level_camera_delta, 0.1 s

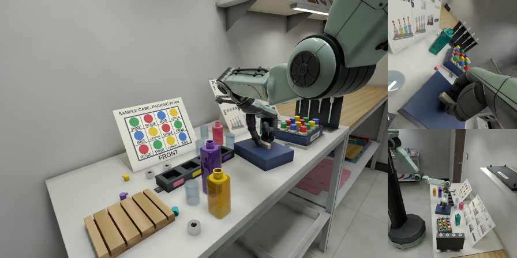R 232 312 707, 9 98 -18, 89 0 45, 11, tips 19 40 148, 30 70 150, 8 70 150, -13 49 75. Base. Camera 378, -2 33 94, 100 7 0

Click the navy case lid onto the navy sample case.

R501479501500499500489t502519493i499492497m499491496r500500497 B500500500
